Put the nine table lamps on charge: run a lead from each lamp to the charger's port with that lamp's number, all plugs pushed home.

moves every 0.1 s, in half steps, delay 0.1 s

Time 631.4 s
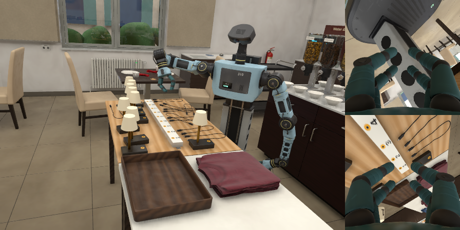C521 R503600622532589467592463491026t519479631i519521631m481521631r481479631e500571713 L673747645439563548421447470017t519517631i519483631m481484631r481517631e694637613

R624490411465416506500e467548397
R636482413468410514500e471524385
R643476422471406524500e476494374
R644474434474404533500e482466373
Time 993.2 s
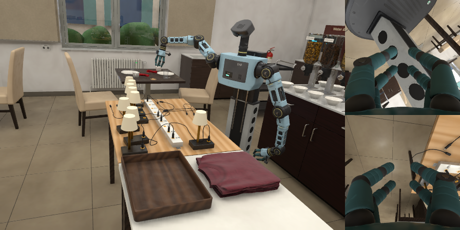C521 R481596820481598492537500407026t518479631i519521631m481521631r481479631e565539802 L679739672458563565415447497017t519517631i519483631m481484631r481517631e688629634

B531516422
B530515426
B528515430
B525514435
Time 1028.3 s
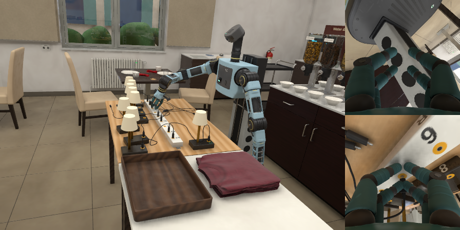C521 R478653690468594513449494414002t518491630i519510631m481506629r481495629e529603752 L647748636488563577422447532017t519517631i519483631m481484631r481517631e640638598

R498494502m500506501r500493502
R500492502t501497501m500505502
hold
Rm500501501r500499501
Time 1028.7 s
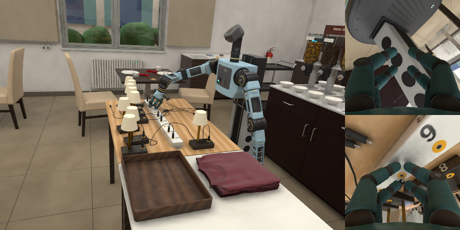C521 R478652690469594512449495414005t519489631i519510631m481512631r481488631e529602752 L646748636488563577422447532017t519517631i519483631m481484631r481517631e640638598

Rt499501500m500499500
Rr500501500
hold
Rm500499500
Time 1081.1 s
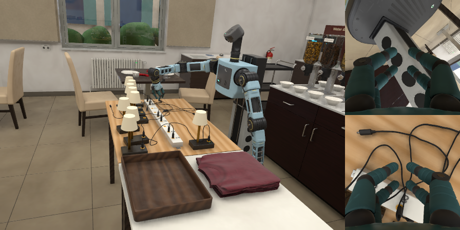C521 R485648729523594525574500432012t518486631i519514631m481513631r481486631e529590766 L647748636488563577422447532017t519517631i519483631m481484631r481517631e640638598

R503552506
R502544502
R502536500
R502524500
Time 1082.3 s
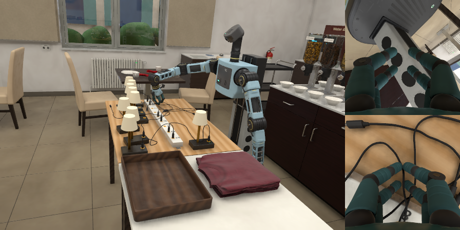C521 R485657730523594526574500433000t518494632i519508631m481507631r481491631e530593765 L647748636488563577422447532017t519517631i519483631m481484631r481517631e640638598

R502474500t500506500i500494500m500494500r500505501
R502456500i500493499r500505500
R502446500r500507499
R502454500t500506497i500493497m500494497r500505497
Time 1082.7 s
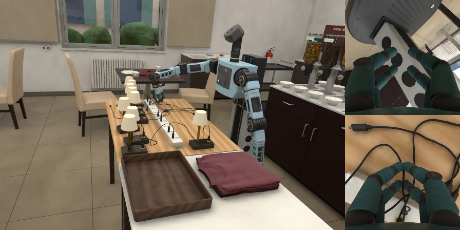C521 R485652730523594526574500433000t518495633i519508633m481505633r481493633e530592766 L647748636488563577422447532017t519517631i519483631m481484631r481517631e640638598

Rt500507497i500491497m500492497r500507497
Ri500491496
Rm500493497
hold
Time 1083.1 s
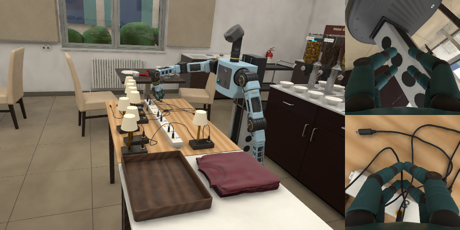C521 R485648730523594526574500433000t518496633i519508633m481505633r481493632e529590766 L647748636488563577422447532017t519517631i519483631m481484631r481517631e640638598

hold
R501484492
R500470482
R498454471
R497442463e487470476
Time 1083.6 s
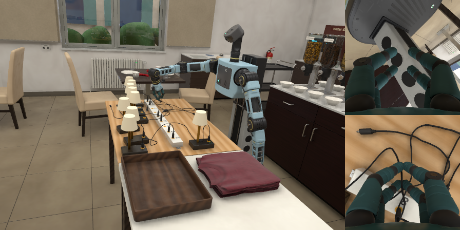C521 R485646728523594526574500433000t518496633i519508633m481505633r481492632e529590766 L647748636488563577422447532017t519517631i519483631m481484631r481517631e640638598

R494434457e482450469
R488428452e479438459
R480426449e479434447
R475422446e482434437
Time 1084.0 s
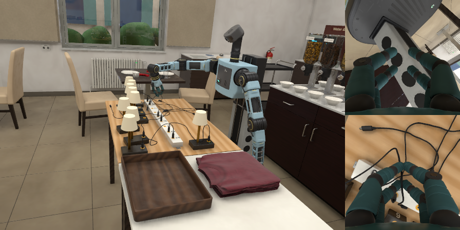C521 R483636722523594526574500433000t518496633i519508633m481505633r481492632e526584761 L647748636488563577422447532017t519517631i519483631m481484631r481517631e640638597

R470420448e485438429
R468420449e491438426
R469418456e495444427
R475418462e499450431
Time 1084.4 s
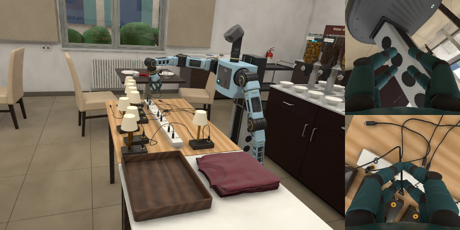C521 R477622712524594526574500433000t518496633i519508633m481505633r481492632e523571748 L647748636488563577422447532017t519517631i519483631m481484631r481517631e640638597

R481418473e502456442
R486422480e505458448
R492428487e507460459
R495438491e508468467
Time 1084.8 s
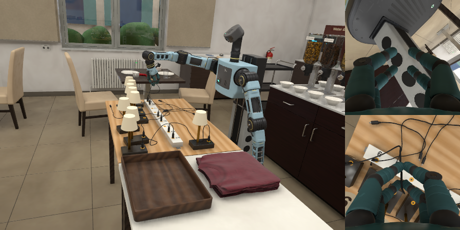C521 R474610708523594526574500433000t518496633i519508633m481505633r481492632e524564739 L647748636488563577422447532017t519517631i519483631m481484631r481517631e640638598

R499458496e505478476
R500476500
hold
hold
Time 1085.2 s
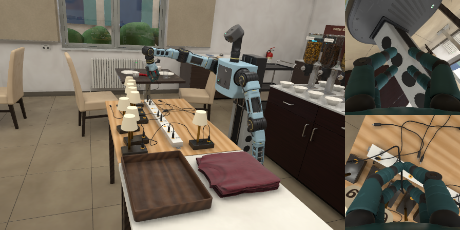C521 R474604708523594526574500433000t518496633i519508633m481505633r481492632e524562737 L647748636488563577422447532017t519517631i519483631m481484631r481517631e640638598

hold
hold
hold
hold
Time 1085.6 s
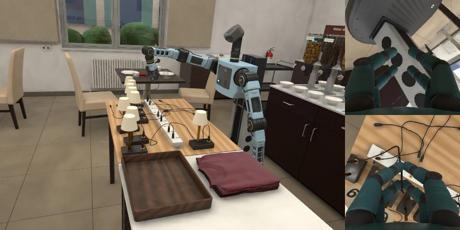C521 R474604708523594526574500433000t518496633i519508633m481505633r481492632e524562736 L647748636488563577422447532017t519517631i519483631m481484631r481517631e640638598

hold
hold
hold
hold
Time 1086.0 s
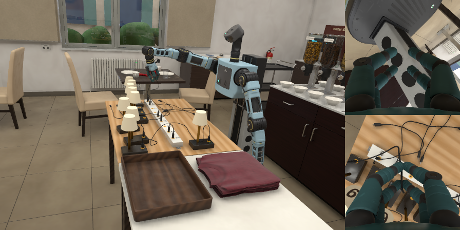C521 R474604708523594526574500433000t518496633i519508633m481505633r481492632e524562736 L647748636488563577422447532017t519517631i519483631m481484631r481517631e640638598

hold
hold
hold
R515496508500496500500
R530494516500494500500e506478547
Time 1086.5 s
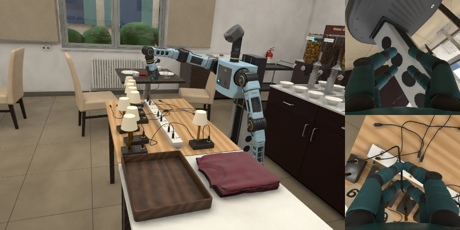C521 R474604708523594526574500433000t518496633i519508633m481505633r481492632e524561737 L647748636488563577422447532017t519517631i519483631m481484631r481517631e640638598

R545494524498488500500e511468570
R556496532498486500500e516462579
R562502534498482500500e520466581
R566508537500482498500e524468578
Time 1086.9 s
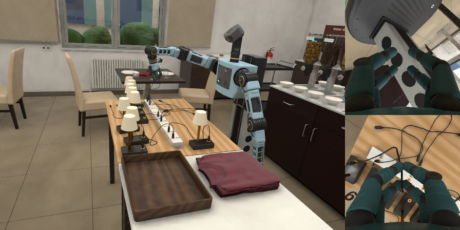C521 R479604710521594527578501437000t518496633i519508633m481505633r481492632e526558746 L647748636488563577422447532017t519517631i519483631m481484631r481517631e640638598

R566518537500480498500e523480574
R564524535500480498500e522490567
R556526532498480498500
R547524526498482498500
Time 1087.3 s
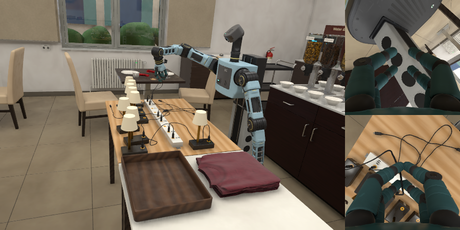C521 R490607716517594529585501447000t518496633i519508633m481505633r481492632e530554760 L647748636488563577422447532017t519517631i519483631m481484631r481517631e640638598

R532516518
R519508511500494498500
hold
hold
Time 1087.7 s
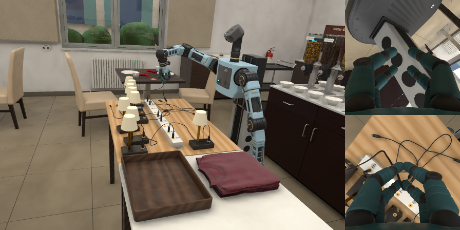C521 R495609719516594530588500453000t518496633i519508633m481505633r481492632e531554764 L647748636488563577422447532017t519517631i519483631m481484631r481517631e640638598

R502500500
hold
hold
hold
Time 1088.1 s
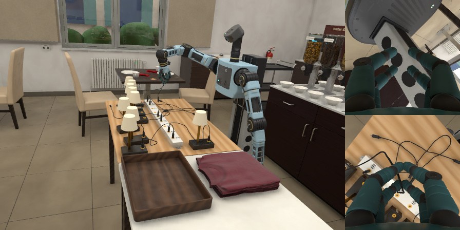C521 R495609719516594530588500453000t518496633i519508633m481505633r481492632e531554764 L647748636488563577422447532017t519517631i519483631m481484631r481517631e640638598

hold
hold
hold
hold
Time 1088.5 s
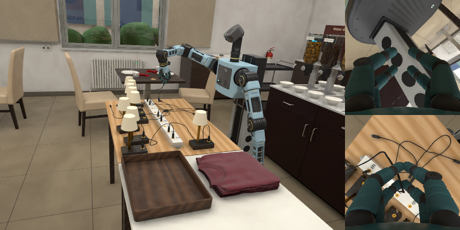C521 R495609719516594530588500453000t518496633i519508633m481505633r481492632e531554764 L647748636488563577422447532017t519517631i519483631m481484631r481517631e640638598

hold
hold
hold
hold
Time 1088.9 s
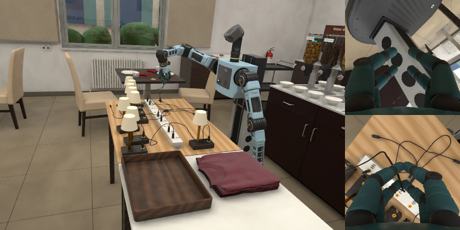C521 R495609719516594530588500453000t518496633i519508633m481505633r481492632e531554764 L647748636488563577422447532017t519517631i519483631m481484631r481517631e640638598

hold
hold
hold
hold
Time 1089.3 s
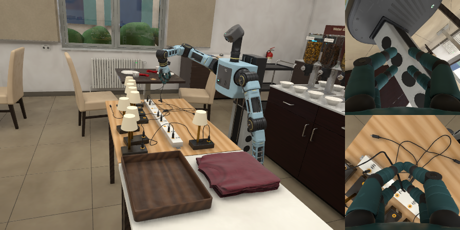C521 R495609719516594530588500453000t518496633i519508633m481505633r481492632e531554764 L647748636488563577422447532017t519517631i519483631m481484631r481517631e640638598

hold
hold
hold
hold
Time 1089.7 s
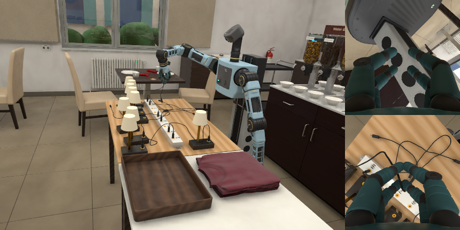C521 R495609719516594530588500453000t518496633i519508633m481505633r481492632e531554764 L647748636488563577422447532017t519517631i519483631m481484631r481517631e640638598

hold
hold
hold
hold
hold
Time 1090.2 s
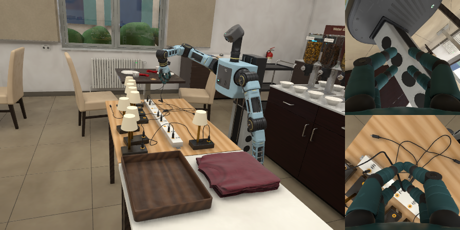C521 R495609719516594530588500453000t518496633i519508633m481505633r481492632e531554764 L647748636488563577422447532017t519517631i519483631m481484631r481517631e640638598

hold
hold
hold
hold
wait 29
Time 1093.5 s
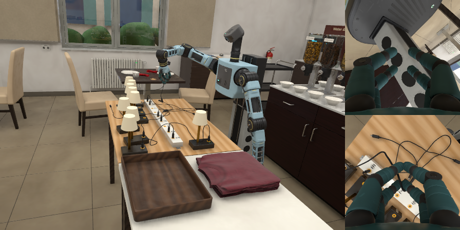C521 R495609719516594530588500453000t518496633i519508633m481505633r481492632e531554764 L647748636488563577422447532017t519517631i519483631m481484631r481517631e640638598

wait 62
R509502509500496500500
R514504516500494500500
R521508521500492500500
R525512523500492500500
R525516525500490500500
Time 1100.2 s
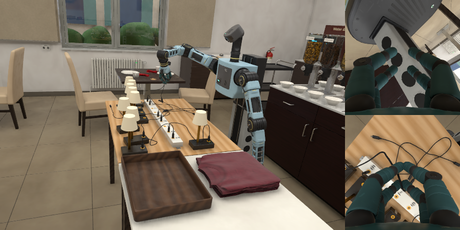C521 R497610721515594531590500456000t518496633i519508633m481505633r481492632e533555768 L647748636488563577422447532017t519517631i519483631m481484631r481517631e640638598

R525522525500488500500
R525528525500486500500
R523534525500486500500
R520536531500486500500
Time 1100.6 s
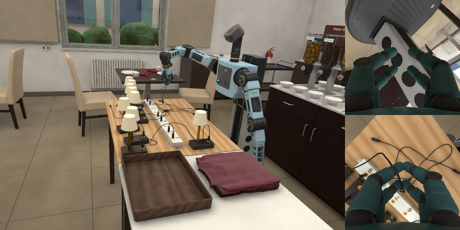C521 R500614725513594531592500461000t518496633i519508633m481505633r481492632e535557773 L647748636488563577422447532017t519517631i519483631m481484631r481517631e640638598

R517534537500488500500
R514532544500490500500
R512528550e523510537
R509528554500494500500e525514540
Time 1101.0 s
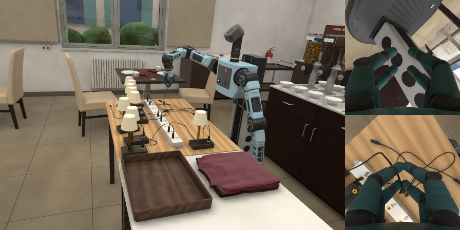C521 R503619730511594532594500467000t518496633i519508633m481505633r481492632e537559777 L647748636488563577422447532017t519517631i519483631m481484631r481517631e640638598

R509530552e525516538
R510536550
R510540546
R510544544
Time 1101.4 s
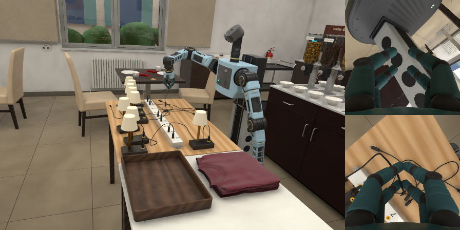C521 R504625739510594532595500469000t518496633i519508633m481505633r481492632e542563784 L647748636488563577422447532017t519517631i519483631m481484631r481517631e640638597

R509548541
R509550539
R509550538500502500500
R509548538
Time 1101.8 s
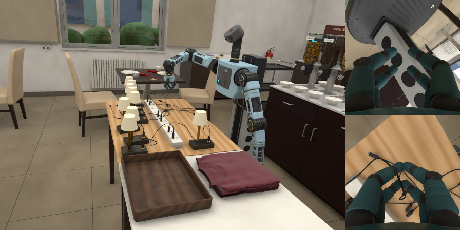C521 R505632745510594532595500470000t518496633i519508633m481505633r481493632e544566788 L647748636488563577422447532017t519517631i519483631m481484631r481517631e640638597

R510548536
R508548533500500500500
R508546531
R506546529
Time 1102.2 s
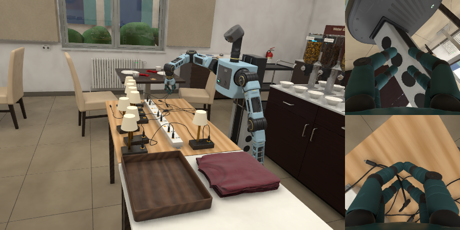C521 R506641751511594532595500469000t518496633i519508633m481505633r481493632e547570791 L647748636488563577422447532017t519517631i519483631m481484631r481517631e640638597

R507544527
R505542523
R505540521
R506540519
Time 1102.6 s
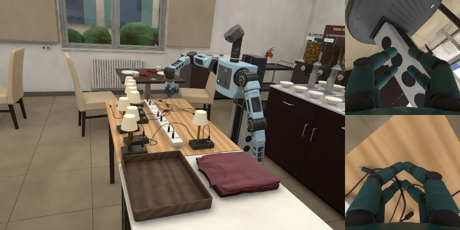C521 R507647755511594532595499469000t518496633i519508633m481505633r481493632e548572793 L647748636488563577422447532017t519517631i519483631m481484631r481517631e640638597

R506538517
R504534515e503520506
R504528513t500506497i500492496e505520505
R503518508t500501498i500496497m500498498r500502498
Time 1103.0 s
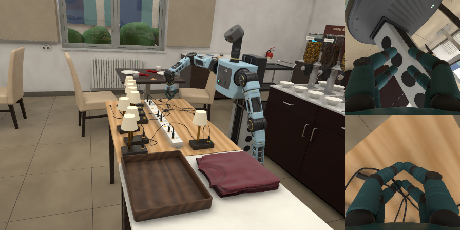C521 R507654758511594532595499469000t518496633i519508633m481505633r481493632e549575793 L647748636488563577422447532017t519517631i519483631m481484631r481517631e640638597

R503510504t500492499i500505498m500507499r500494499
Rt500486499i500510499m500513499r500489499
Rt500487499i500511499m500513499
hold
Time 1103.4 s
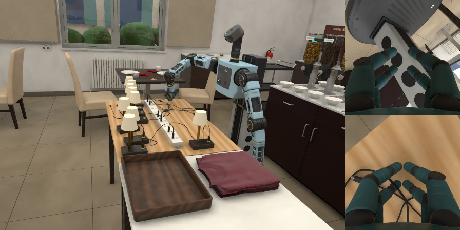C521 R508656759511594532595500469011t518486632i519513631m481513632r481486631e550576794 L647748636488563577422447532017t519517631i519483631m481484631r481517631e640638597

hold
hold
R500496500r500499500
R500484500
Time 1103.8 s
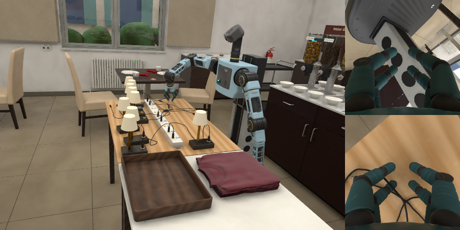C521 R508656759511594532595500469022t518481631i519519631m481519631r481482631e550576794 L647748636488563577422447532017t519517631i519483631m481484631r481517631e640638597

R502466500502500500500
R504440502506500499500
R505414509510500497500
R504398515515500496500
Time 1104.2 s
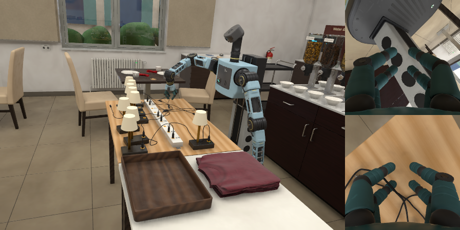C521 R508650759511594534595500469022t518481631i519519631m481519631r481481631e551575795 L647748636488563577422447532017t519517631i519483631m481484631r481517631e640638597

R506396517517500494500
R506422515
R505454509
hold
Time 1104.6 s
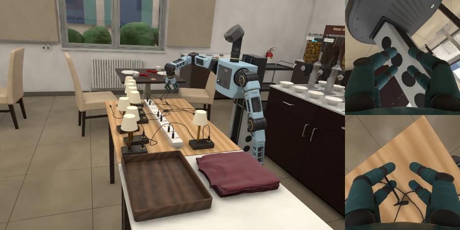C521 R508635761513591540595500469022t518481631i519519631m481519631r481481631e552573795 L647748636488563577422447532017t519517631i519483631m481484631r481517631e640638597

hold
hold
hold
hold
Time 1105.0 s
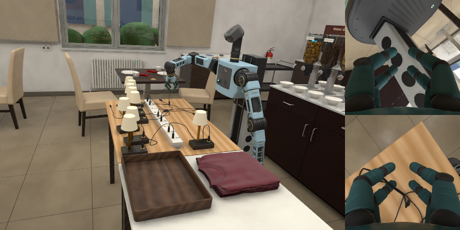C521 R508634762513590541595500469022t518481631i519519631m481519631r481481631e552573795 L647748636488563577422447532017t519517631i519483631m481484631r481517631e640638597

hold
hold
hold
hold
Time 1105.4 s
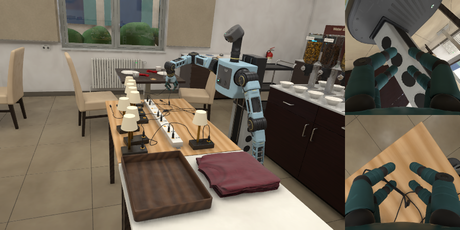C521 R508634762514590541595500469022t518481631i519519631m481519631r481481631e552573795 L647748636488563577422447532017t519517631i519483631m481484631r481517631e640638597

R501490496500498500500t500505500i500495500m500495500r500506500
R501480492500496500500
R500468486498494502500t500505500m500495500r500506500
R499462480498492502500t500505500i500495500m500495500r500506500
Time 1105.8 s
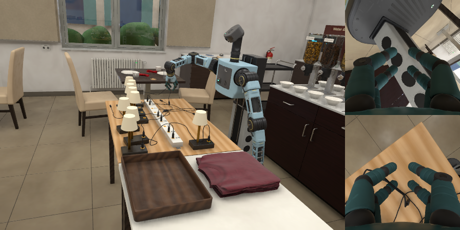C521 R508632761513590541595500470014t518485631i519516631m481515631r481485631e552573795 L647748636488563577422447532017t519517631i519483631m481484631r481517631e640638597

R497460475496492501500t500505500i500495500m500495500r500506500
R498460471496490501500t500505500i500495500m500495500r500506500
R497462463496490501500t500505500i500495500m500495500r500506500
R494466457496490501500t500505500i500495500m500495500r500506499e480476481
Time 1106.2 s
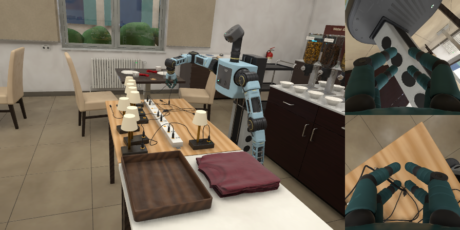C521 R508627758511591540597500474005t518490631i519511631m481511631r481491632e551571794 L647748636488563577422447532017t519517631i519483631m481484631r481517631e640638597

R492474451496490499500t500505500i500495500m500495500r500506499
R491480444496490499500t500505500i500495500m500494500r500506500
R489486442494492501500t500506500i500494500m500493500
R490490440494492501500i500493499m500492499
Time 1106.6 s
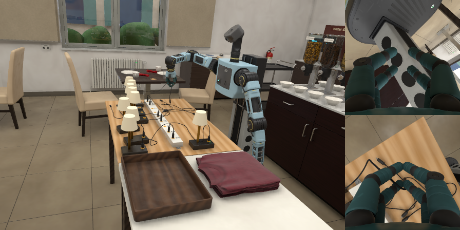C521 R506623751508592539598500479000t518495632i519508632m481508632r481494632e547568791 L647748636488563577422447532017t519517631i519483631m481484631r481517631e640638597

R487494442494494501500t500504498i500494498m500494497r500507497
R487496444494494501500t500506497i500491496m500491496r500509496
R488498450
R488498454496496501500r500509496
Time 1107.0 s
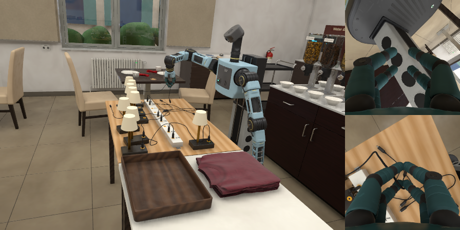C521 R504622740506593536599500483000t518496632i519507633m481507633r481495633e541565784 L647748636488563577422447532017t519517631i519483631m481484631r481517631e640638597

R491500461496496501500
R492500467496496501500
R495500477
hold
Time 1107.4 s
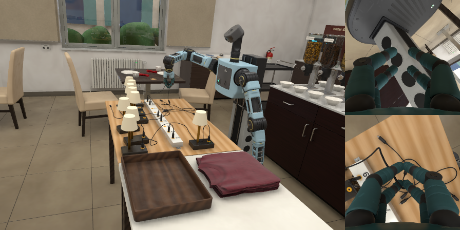C521 R502622734505594535599500485000t518496632i519507633m481507633r481495633e538565781 L647748636488563577422447532017t519517631i519483631m481484631r481517631e640638597

hold
hold
hold
hold
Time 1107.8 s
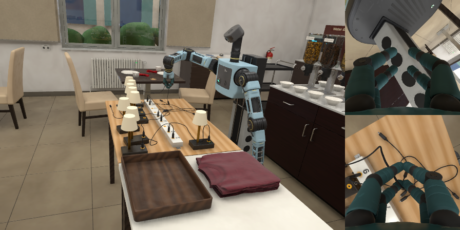C521 R501622733505594534599500486000t518496632i519507633m481507633r481495633e537564780 L647748636488563577422447532017t519517631i519483631m481484631r481517631e640638597

hold
hold
hold
hold
